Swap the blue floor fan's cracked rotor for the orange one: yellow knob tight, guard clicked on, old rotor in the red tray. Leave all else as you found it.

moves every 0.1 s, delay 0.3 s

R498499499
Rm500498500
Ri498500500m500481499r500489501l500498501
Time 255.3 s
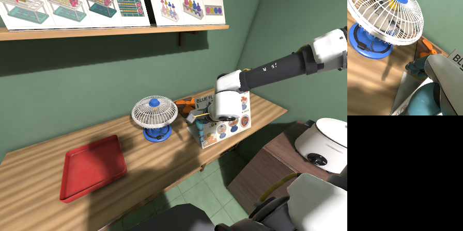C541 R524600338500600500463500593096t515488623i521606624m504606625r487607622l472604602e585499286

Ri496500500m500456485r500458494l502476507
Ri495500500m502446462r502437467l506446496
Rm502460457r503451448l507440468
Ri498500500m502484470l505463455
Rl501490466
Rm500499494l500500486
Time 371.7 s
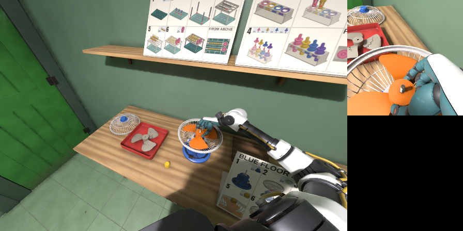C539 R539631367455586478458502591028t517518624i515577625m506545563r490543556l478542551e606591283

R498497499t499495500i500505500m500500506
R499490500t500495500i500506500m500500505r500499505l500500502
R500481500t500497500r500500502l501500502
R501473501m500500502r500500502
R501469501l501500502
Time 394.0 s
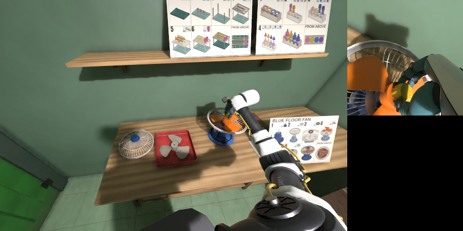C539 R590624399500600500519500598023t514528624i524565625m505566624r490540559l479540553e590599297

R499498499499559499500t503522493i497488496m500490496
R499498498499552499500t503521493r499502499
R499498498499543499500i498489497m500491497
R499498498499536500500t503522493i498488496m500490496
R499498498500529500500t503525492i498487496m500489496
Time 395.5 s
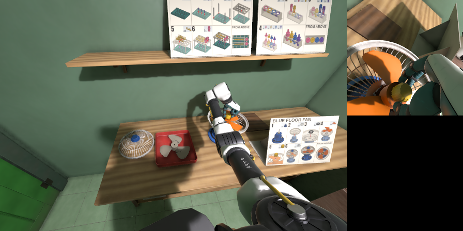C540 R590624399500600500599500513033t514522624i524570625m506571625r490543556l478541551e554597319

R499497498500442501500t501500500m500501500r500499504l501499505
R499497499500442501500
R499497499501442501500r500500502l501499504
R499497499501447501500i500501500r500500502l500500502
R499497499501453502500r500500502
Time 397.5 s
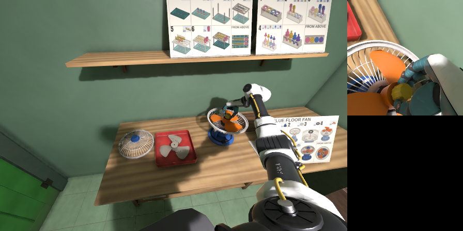C539 R590625399500600500434500575023t515527624i524565625m506566624r490540563l479539557e586589307

R499498499501541500500t503529489i498485495m500485494l500500498
R498498499500546500500t503527491i497486496m500487495r500501497l500500498
R499498499500553500500t502525491i497487496m500488495l500501498
R499498499500557500500t502523492i498487496
R499498499500559500500t502522493i498488497m500489496r500501499l500501499
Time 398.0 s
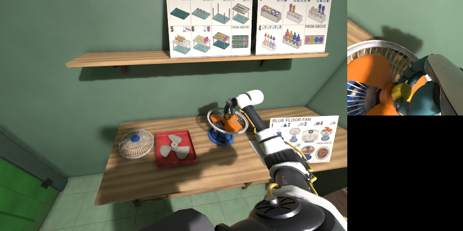C539 R590625399500600500499500600023t515527624i525565625m506566625r490540559l479539554e593596297

R499498499499559499500t502521493l500501499
R499498498499558499500r499501499
R498498498499552499500m499490496r499501499l500501499
R498498498499543499500
R499498498499536500500t502523493i498488496m500489496r500502499
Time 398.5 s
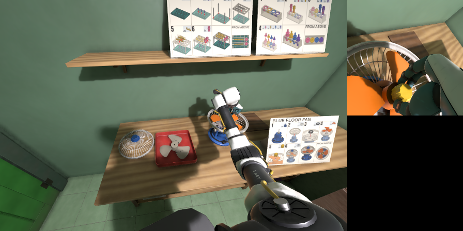C539 R590625399500600500585500553024t515526624i524565626m506566625r490541557l478541551e569606308

R499498497500531500500t502524493
R499498497500519500500
Rt502518495i499491497m500492497
Rt500505499i500497499m500497499r500499500
R499498498500497500500t500498500i500501500m500501500
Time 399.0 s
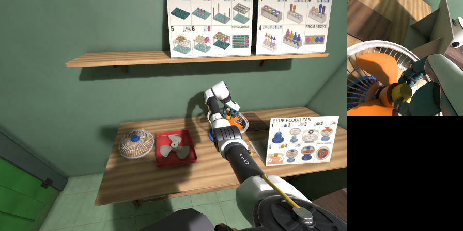C540 R590625399500600501599500487024t515526624i524565625m506566625r490543556l478542551e551592322

R499498498500485500500t500496500i499503500m500503500
R499498498500473500500t500495500i499506500m500505500l500500501
R499498498500466500500i499506500m500505500r500500503l500499501
R499498498500459500500t500498500i500503500r500499504l501498505
R500498498500450500500m500501500r500498507l501497505
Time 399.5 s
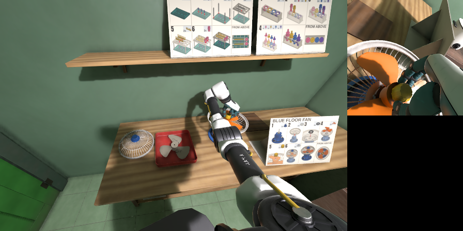C540 R590625399500600500600500498030t515523624i524568625m506568625r490542556l478542551e551592322

R500498498500443500500t500501500r500500504l501499505
R500497498500442501500r500500504l500500504
R499497499500442501500r500500502
R499497499500442501500r500500502
R499497499500446501500r500500502l501500501
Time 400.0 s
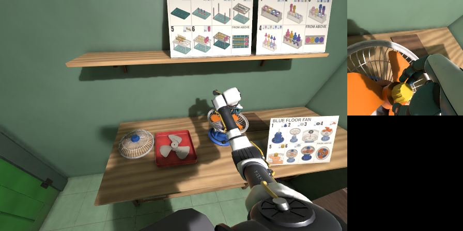C539 R590625399501600500567500574037t515521624i524572625m507572625r490541562l479539557e570606307

R499497499501452501500
R499497500501457502500r500499501
R500497500500459502500
R501497500500460501500
R499498499500463500500t500505500i500495500m500495500
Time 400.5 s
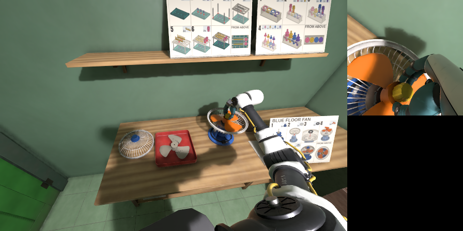C539 R590625399502600500479501598036t515521624i524572625m507572625r490541566l479539559e592596297

R498498499501477500500
R498498498500491500500t500505500i500495500m500495500
R499498497500498500500t499500500i500495500m500495500
Rt500506498i500497499m500498499
Rt502524493i499490497m499490496r500500498l500500498
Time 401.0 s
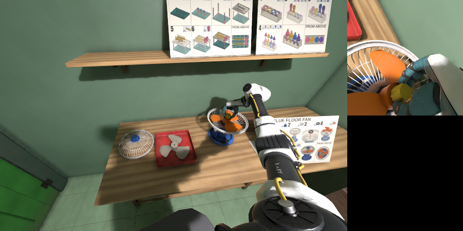C540 R590625399500600500430500571029t515524625i524568625m506568625r490540566l479539559e586589308

Rt504539484i498483494m499484492r500500497
R499498498500504500500t505543480i497480493m499481491r500500497l500500497
R500498499500518500500t505542480i497479492m499479490r500500497
R500498499500532500500t504540481m499480491r500500497l501501498
R499498499501539500500t503537484i497481493m500482492r500500497l501501498
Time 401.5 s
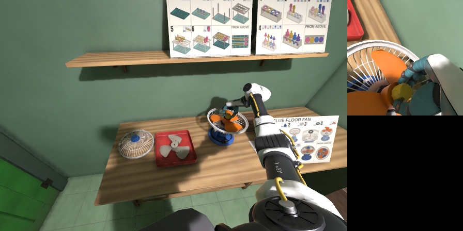C539 R590625399500600500430500571024t516527624i524566625m506566625r490540564l479539558e585589309

R499498499501541500500t502532487i497484494m501484493r500500497l500501498
R499498499500542500500t502529489i497486495m501485494l500500498
R499498499500546500500t502526491i497487496m500487495r500501497l500500498
R499498499500552499500t502524492i497488496l500501498
R499498499500557499500t502523493i497489497m499488496
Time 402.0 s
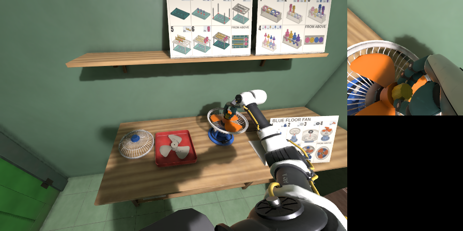C539 R590625399500600500481500598023t516527624i525565625m506566625r490540559l479540554e593594298

R499498499500558500500t502522493i498489497r499501499l500501499
R499498498500558500500m499489496l500501499
R500499498499558499500r500501499
R499498498499554499500t503524492m499488495r500502499
R499498497499544499500t503525492i498488496m500487495
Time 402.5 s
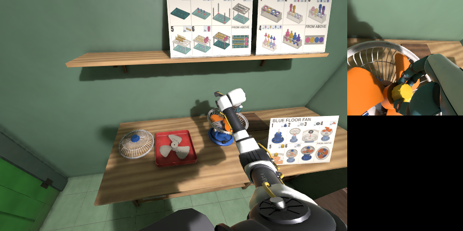C539 R590625399499600501569500572024t515527624i524566625m506567625r490541557l478542552e576606304

R499498497499538499500t503526491
R499498497499531500500
R499498497500519500500t503523493i498489497m499488496
Rt502514496i499493498m499493497
Rt500503499i500498499m500498499
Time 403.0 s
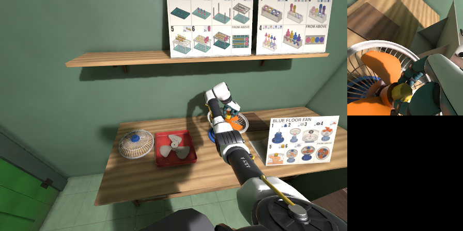C540 R590625399500600500600500497024t515527624i524565625m507566625r490543556l478542551e553596319

R499498498500495500500t500499500i500501500m500501500
R499498498500483500500t500497500i500503500m500503500
R499498498500471500500t500495500i499505500m500505500r500499501l500500501
R499498498500464500500t499495500i499505500m500505500r500498504l500498503
R500498498500457500500t499498500i499503500m500502500r500499503l501497504
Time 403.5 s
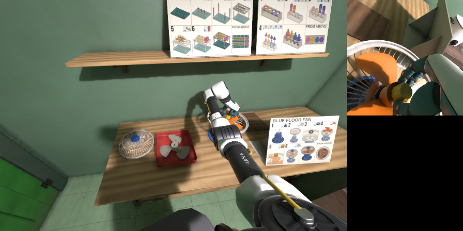C540 R590625399500600500600500491028t516525624i525568625m507568625r490543556l478542551e550591323

R500498498500449500500r500499506l500499504
R500498498500444500500t500501500l500500502
R500498499500442501500r500500502l500500502
R499497499500442501500r500500502
R498497499500443501500r500500502l500500502
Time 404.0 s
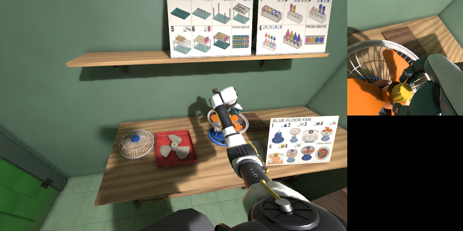C540 R590625399501600500578500562037t515521624i523573625m507573625r490541561l478540556e566606310

R498497499500448501500
R499497499501453502500r500500502l501500502
R500497499501457502500
R501497500500459501500r500499501
R501498500500460501500l500499501
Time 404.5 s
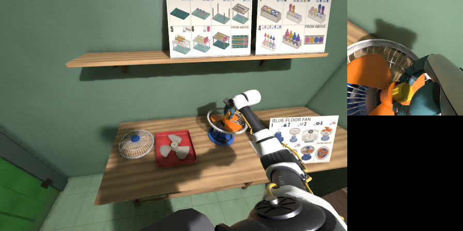C539 R589625399502600499491501600036t515521624i523573625m507572625r490541565l478540558e591598298

R498498499500466501500t500504500i500495500m500495500
R497498499501480501500
R498498498500493500500t500504500i500495500m500495500
Rt500499500i500495500m500495500
Rt500503499i500499499m499498499
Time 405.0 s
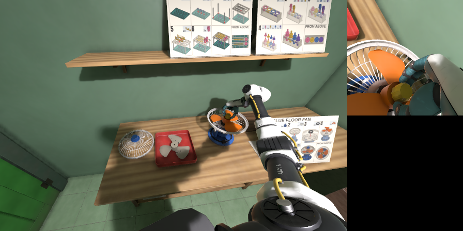C540 R590625399500600500431500573031t515523624i523570625m507570625r490540566l478539560e587590307

Rt502521494i499491497m499490496r500500498l501500498
Rt504537486i498484494m499483492r500500497
Rt505542480i498480493m499479490r500500497l501500497
R499497498501501500500t505541481r500500497
R499497499501513500500i497479493m499478490r500500497l501500497
R499497499500529499500t504538483i496480493m500480491r500500497
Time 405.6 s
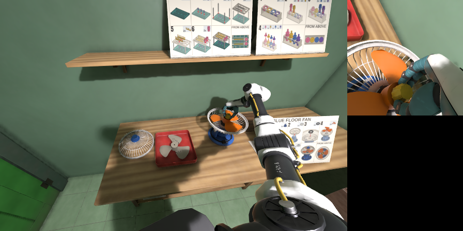C539 R590625399500600499429500571024t515527624i523565624m506566625r490540564l479539558e585589309

R499498498500538500500t503534486i496483494m501484493r500500497l500500498
R499498498501541500500t502529489i497486495m502487494r500501497l500500498
R499498498500542500500t502526491i498488496m501488495l500501498
R499498498500545500500t502522493i498490497m501489496r500501498l500501498
R499498499500550500500t503520494m500489496
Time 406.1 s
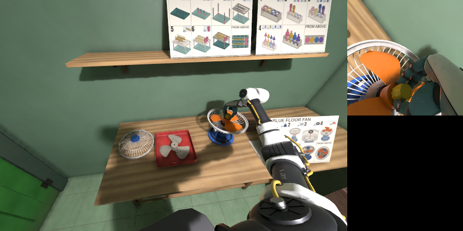C539 R590625399500600500457501590023t515527624i524565625m505565625r490540560l479539554e592593300

R499498499500555500500t503519495m500489496r499501499l500501499
R499498499500558500500i498490497
R499498498500559500500t502521494i498489497r499501499l500501499
R499498498499558499500t502522493r500501499l500501499
R499498498499554499500
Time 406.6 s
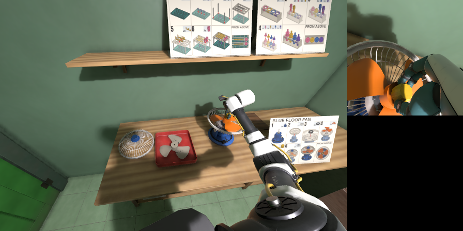C539 R590625399500600500538500592024t515527624i524565625m506566625r490541557l479540552e584603300

R498498498499547499500
R499498498499539499500
R499498498499533500500t503523493m500488495r500501500
R499498498500521500500
R498498497500508500500t503517495i498492497m500491496
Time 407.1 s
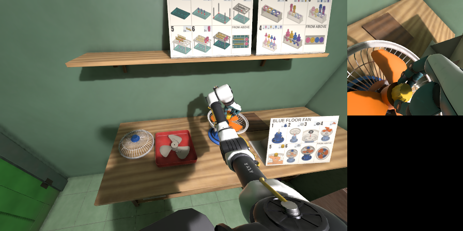C540 R590625399500600501598500520024t514527624i524565625m506566625r490542556l478542551e557600316

R499498497t501506499i499497499m500497499
R499498498500497500500t500499500i500501500m500501500r500499500
R499498498500485500500t499497500i500503500m500503500
R499498498500473500500t500495500i500504500m500505500
R499498498500465500500t500495500i500505500m500505500r500500503l500499504
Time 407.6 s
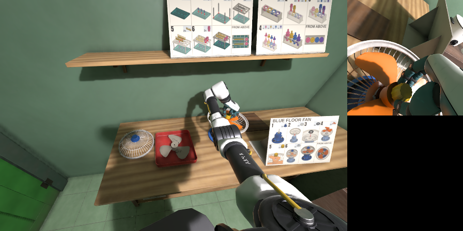C540 R590625399500600500599500488025t515526624i524566625m506566625r490543556l478542551e550591323

R500498498500457500500t501497500r500499504l500499503
R500498498500449500500i499502500m500501500r500498507l501498505
R500498498500444500500r500499505l500500503
R499498498500443501500t500501500r500500504l500500503
R499497499500443501500r500500502l500500502
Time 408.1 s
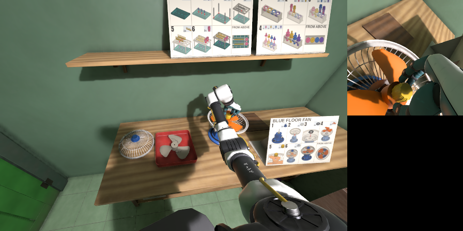C540 R590625399500600500593500536036t515521624i524572625m506573626r490542559l478541553e560603313

R499497499500442501500r500500502
R499497499500447501500l500500501
R499497499501453502500l500500501
R499497500501457502500r500500501
R501497500500458501500
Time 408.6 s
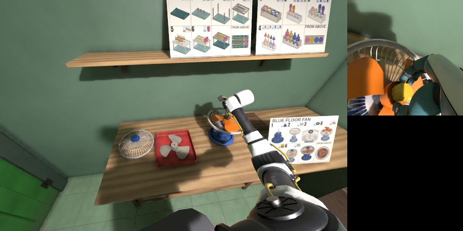C539 R590625399501600499519501598036t515522624i523572625m506573626r490540565l478540558e587601298

R501498500500460501500
R499498499500465501500t500505500i500495500m500494500l501499501
R497498499501479501500
R498498498500492500500i500495500m500494500
R499498497t500499500i500495500m500495500
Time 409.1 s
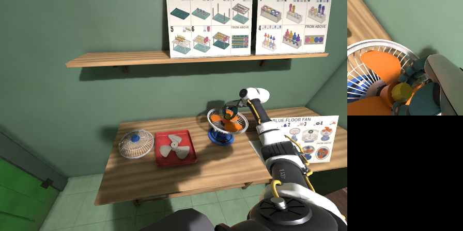C539 R590625399501600500444501583036t515522624i523572625m506573626r490540566l478540559e589591304

Rt500504499i500498500m500498499
Rt502522493i499491497m500490495r500500498l500500498
Rt504538485i498483494m499483492r500500497
R500498498501506500500t505542481i498481492m499481490l501500497
R500497498501521499500i497480492m499480490r500500497
